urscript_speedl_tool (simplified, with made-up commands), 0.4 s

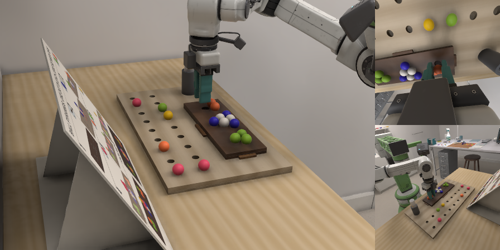R 43 466 1118, 0 100 0, -33 0 94, 23. Camera 532, 1 44 90, 100 -1 0

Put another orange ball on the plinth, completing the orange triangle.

speedl(in_tool([0.001, -0.002, 0.024, 0.00, 0.00, 0.00]), a=5)
rq_move(201)
